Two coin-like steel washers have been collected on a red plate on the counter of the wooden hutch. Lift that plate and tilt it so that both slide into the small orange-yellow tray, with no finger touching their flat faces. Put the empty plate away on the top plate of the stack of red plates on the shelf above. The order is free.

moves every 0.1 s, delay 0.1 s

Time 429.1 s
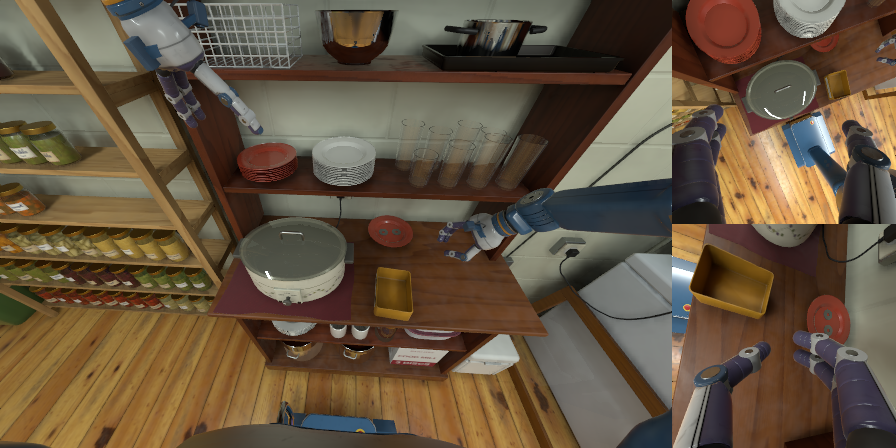C544 R582629361453583531488459591024t500477646i512518647m488518647e603529271 L451536350520594527589494454126t500575645i512426647m488426647e438498249

R493541535516492495500t500506498i500496499m500496499
R493539537516492495500t500511496i500493497m500493497
R493537537517492495500t500501500i500499500m500499500
R492537538518492494500t500503500i500498500m500498500
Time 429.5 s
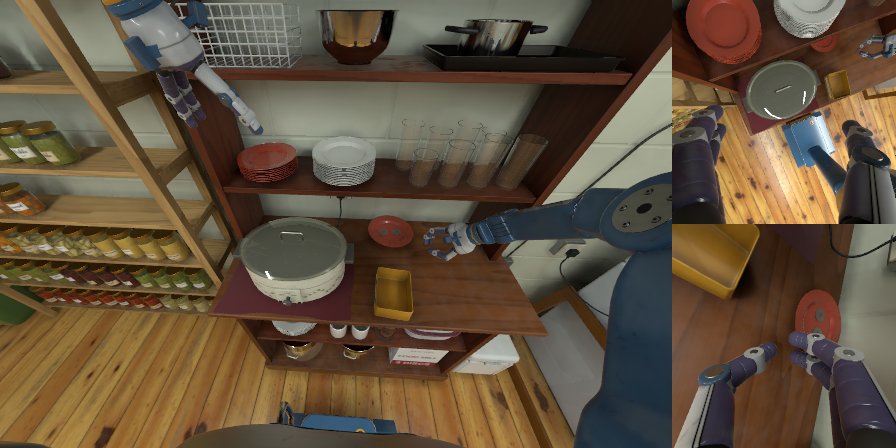C544 R579647376454579542474443578009t500486643i512512645m488512645e595541287 L452536350520594527589494454126t500575645i512426647m488426647e439498249

R491534536518494495500t500496503i500505502m500505502
R491530530517494496500
R492524523515495497500i500504501m500504501
R493516515512497497500
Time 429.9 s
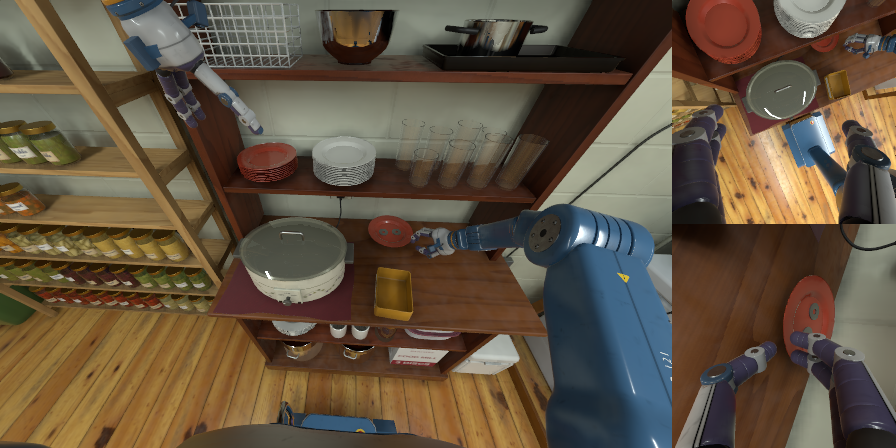C544 R576662391455571554462430561015t500483645i512515646m488515646e588560298 L452536350520594527589494454126t500575645i512426647m488426647e439498249

R494508508508498498500
hold
hold
hold
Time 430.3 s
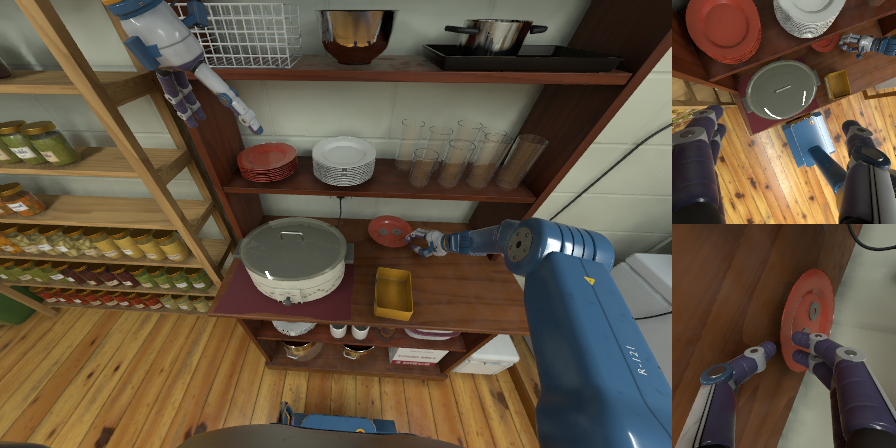C544 R575666395455568558459426554017t500482646i512516646m488517646e585568300 L452536350520594527589494454126t500575645i512426647m488426647e439498249

hold
R500498496
R499499497
R498503500
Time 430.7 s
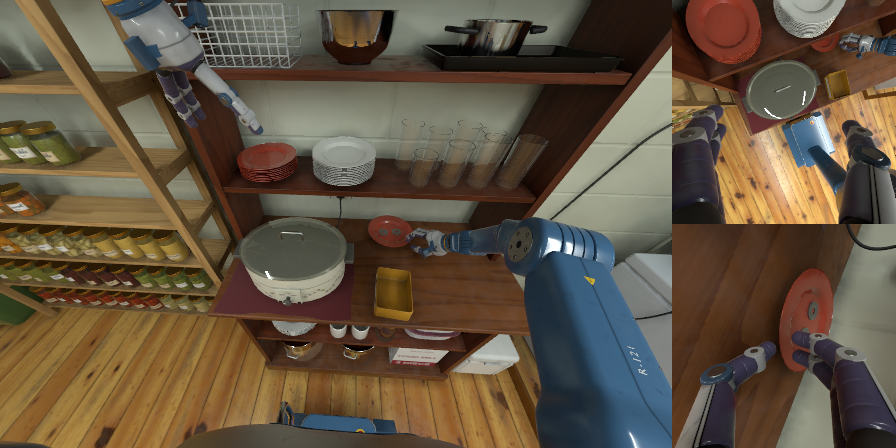C544 R575666395455567559459426553017t500482646i512517646m488517646e585568300 L452536350520594527589494454126t500575645i512426647m488426647e439498249

R496507503
R495510504501501501500
R495509504
R494508503
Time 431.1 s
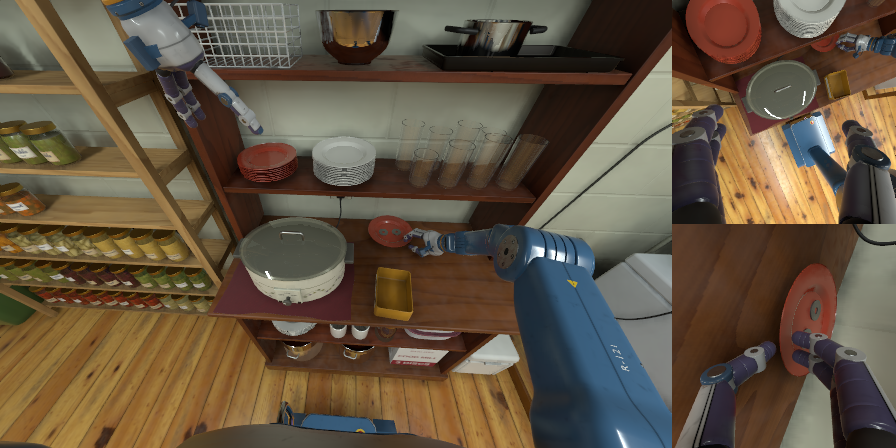C544 R574669399455567559460425553017t500482646i512517646m488517646e583573301 L452536350520594527589494454126t500575645i512426647m488426647e439498249

R493505501500500500500
R491503499
R491502497
R493502494t500497501
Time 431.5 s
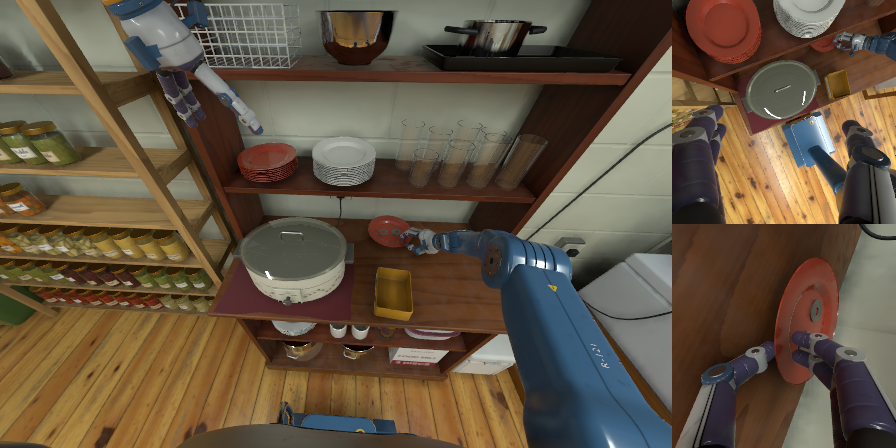C544 R571671403455567559460425553015t500485645i512517646m488517646e581580303 L452536350520594527589494454126t500575645i512426647m488426647e439499250

R496502492t500496501
Rt500496501
Rt500498501i500495500m500495500
hold
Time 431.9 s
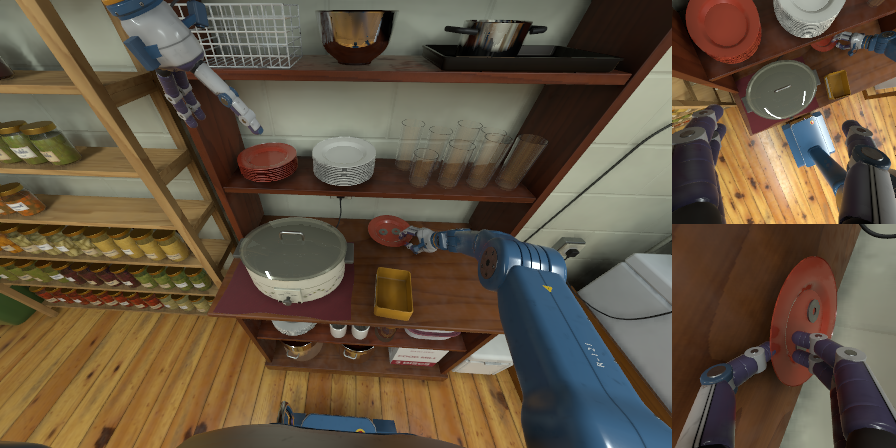C544 R571671404455566560460425553016t500483645i512517646m488517646e580581303 L452536350520594527589494454126t500575645i512426647m488426647e439499250

hold
Ri500495500m500495500
Ri500495500m500495500
Ri500495500m500495500
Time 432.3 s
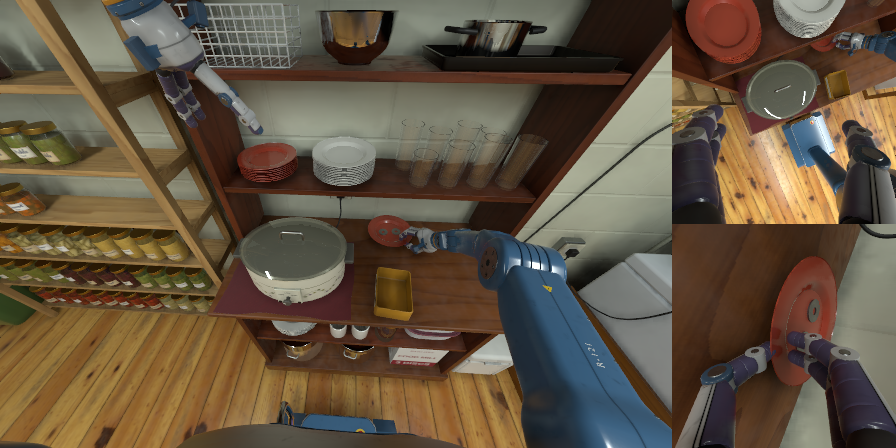C544 R571671404455566560460425553011t500484645i512512646m488512646e580581303 L452536350520594527589494454126t500575645i512426647m488426647e439499250

Rt500499500i500495500m500495500
Rt500501500i500499500m500499500
Rt500506498i500496498m500496498
R497502488t500514495i500491495m500491495
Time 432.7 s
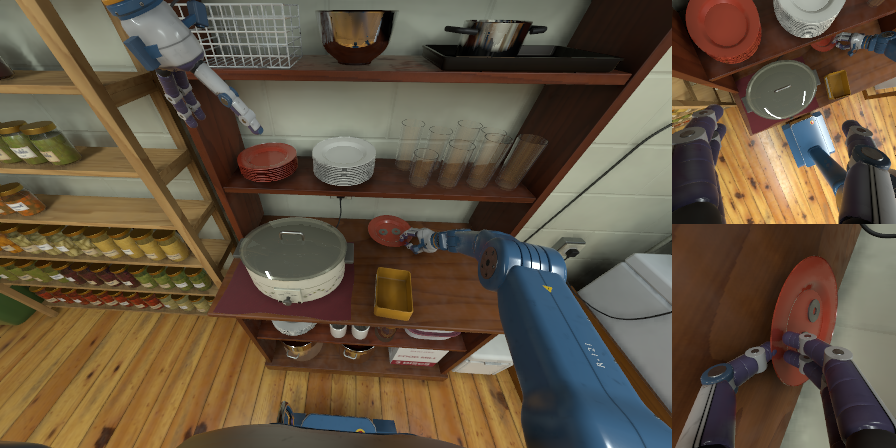C544 R571671404455566560460425553005t500484645i512506647m488506647e580581303 L452536350520594527589494454126t500575645i512426647m488426647e439499250

Rt500521490i500484492m500485492
Ri500485492m500485492
Rt500520490i500484492m500484492
hold
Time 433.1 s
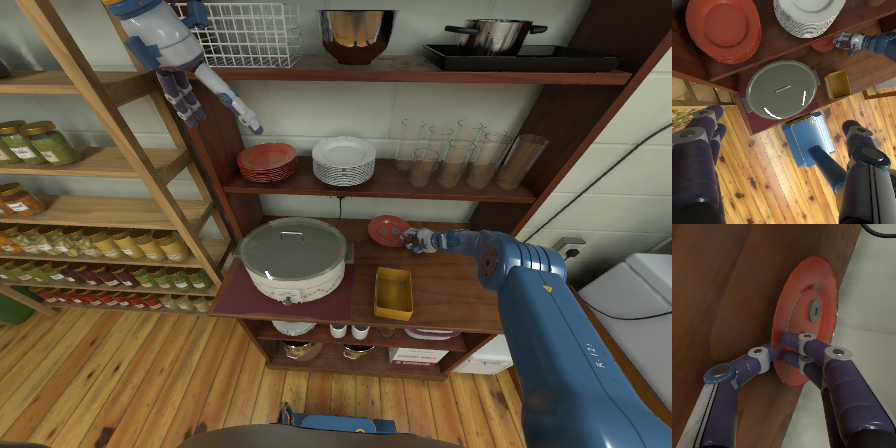C544 R571672404455566560460425553001t500487644i512505646m488506646e580582302 L452536350520594527589494454126t500575645i512426647m488426647e439498249

hold
hold
R496496488502499503500
R496491488506499507500
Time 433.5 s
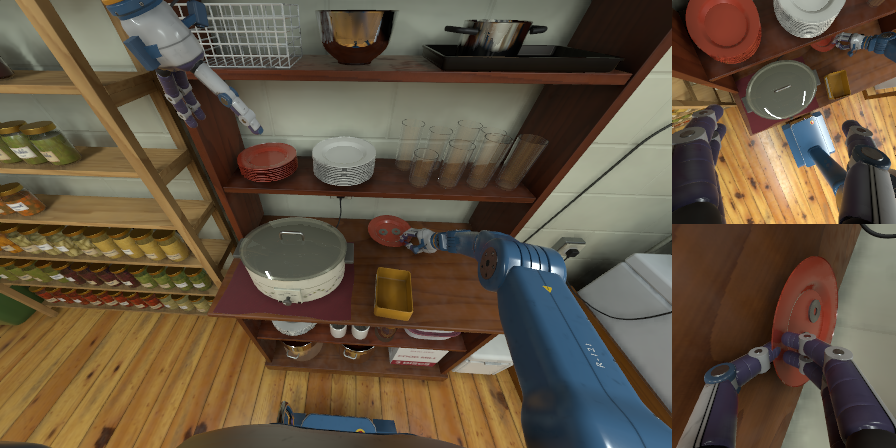C544 R571672404454566560460425552001t500487644i512505646m488506646e580582302 L452536350520594527589494454126t500575645i512426647m488426647e439498250

R497485489511499510500
R499483489513500511500
R500480490515500512500
R500480491516501512500
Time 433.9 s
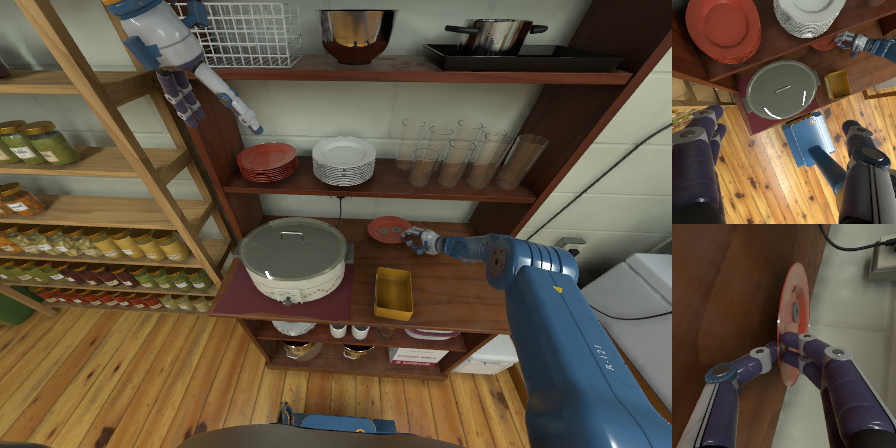C544 R570665403446548569471412539000t500490643i512505646m488505646e583580301 L452536350520594527589494454126t500575645i512426647m488426647e438498249

R500480490516501513500t500516492i500483491m500483491
R502478488515500513500
R505474477512498513500
R505471465506496513500t500514494i500481490m500482490
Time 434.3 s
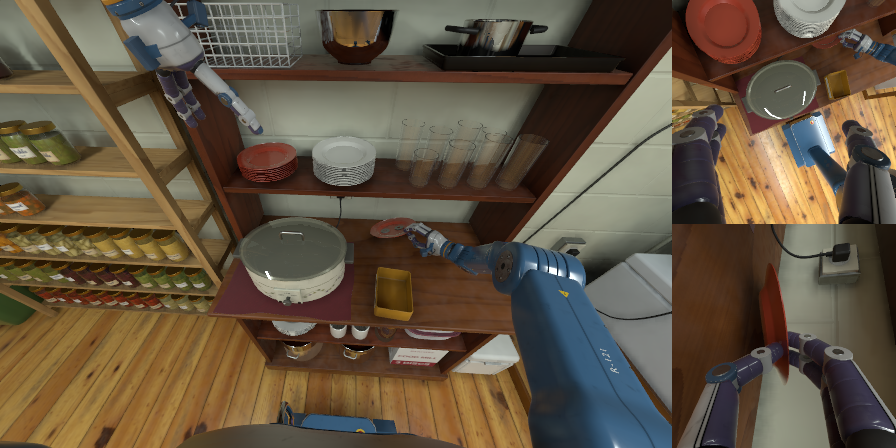C544 R571657402441524577486403520000t500491642i512506646m488506646e586582300 L452536350520594527589494454126t500575645i512426647m488426647e439498249

R504469454499495513500
R502469450493494512500
R501467449489493510500t500512495i500480489m500480489
R500467450487493509500
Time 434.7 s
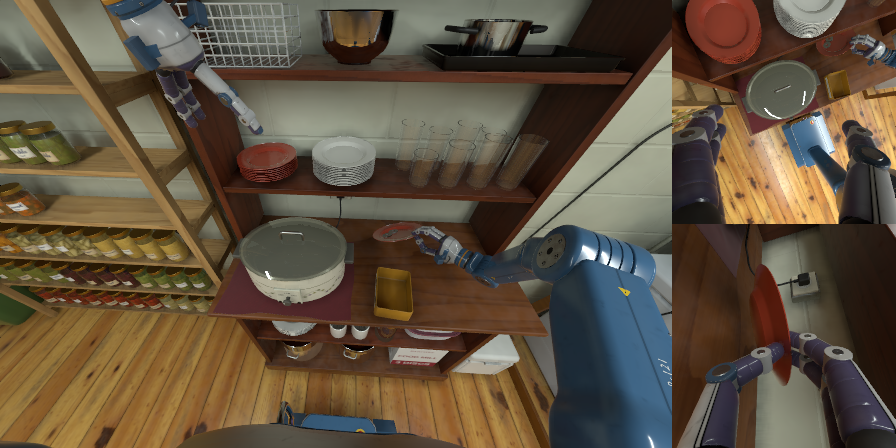C544 R572645387434513574502402519000t500492642i512507647m488507647e595569296 L451536350520594527589494454126t500575645i512426647m488426647e438498249

R497469453484494507500
R496470456482495506500
R495472460480496505500
R495475465480497504500
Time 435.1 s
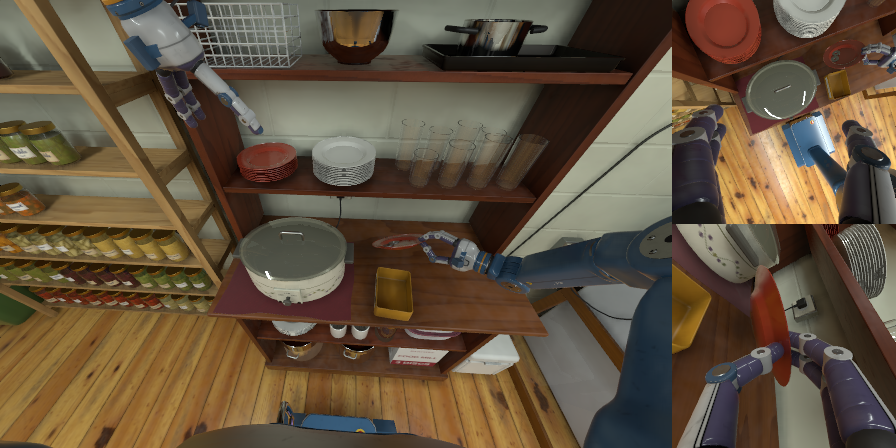C544 R569632366426522563511410543000t500492642i512507647m488507647e608551283 L451536350520594527589494454126t500575645i512426647m488426647e438498249

R495478469480499502500
R496479472479500501500
R497480473479501501500i500479487m500480488
R497481473479502500500
